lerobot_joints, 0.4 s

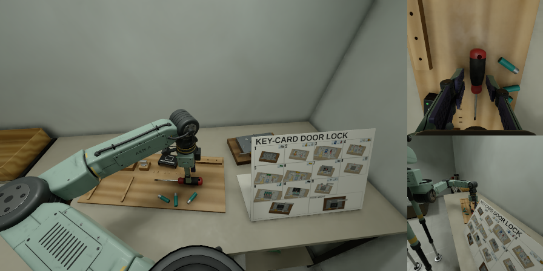R joints -65 91 84 127 -95 -94 36, 608 10 829, 0 0 -100, -99 15 0, 39. Torso joints 616. Base. Camera 240 -9 1353, 74 -8 -66, -10 -99 0
{"j1.pos": -65.1, "j2.pos": 91.1, "j3.pos": 83.9, "j4.pos": 127.1, "j5.pos": -94.6, "j6.pos": -94.2, "j7.pos": 36.4, "grip.pos": 33, "t1.pos": 616.2, "forward.pos": 0.0, "left.pos": 0.0, "turn_left.pos": 0.0}

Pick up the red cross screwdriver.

{"j1.pos": -65.0, "j2.pos": 90.7, "j3.pos": 84.6, "j4.pos": 127.2, "j5.pos": -93.8, "j6.pos": -93.9, "j7.pos": 36.8, "grip.pos": 33, "t1.pos": 616.1, "forward.pos": -0.1, "left.pos": 0.2, "turn_left.pos": 0.0}
